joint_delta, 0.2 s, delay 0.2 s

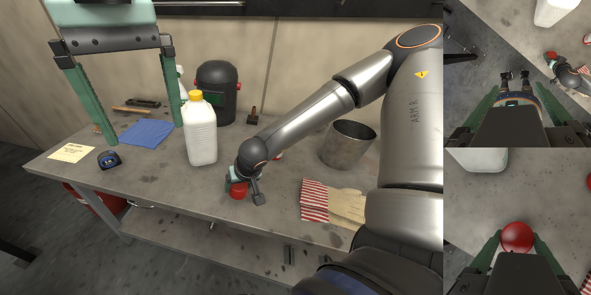R joints -44 135 26 134 -106 52 -77, 379 -257 932, 30 -10 -95, -33 -94 -1, 65. L joints 124 -3 -72 67 118 -115 82, 344 -49 1259, 0 0 -100, 0 -100 0, 80. Torso joints 361. Camera 114 -42 1391, 66 -38 -64, -50 -87 0

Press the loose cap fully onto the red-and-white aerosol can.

R584487511505606530424491 L500500500499500500499500
